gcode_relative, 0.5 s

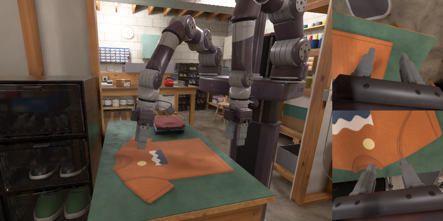R 577 -58 921, 15 -7 -99, 37 93 -1, 53. L 277 129 923, 0 1 -100, 36 93 1, 53. Base. Camera 873 465 1178, -60 -77 -23, -79 61 2

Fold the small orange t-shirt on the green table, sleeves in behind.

T1 G91 G1 X30.2 Y-11.7 Z-35.8 A-0.2 B-1.3 C-2.1 S52.6
T2 G91 G1 X-1.6 Y-37.3 Z-36.9 A-0.1 B0.0 C-1.9 S52.8
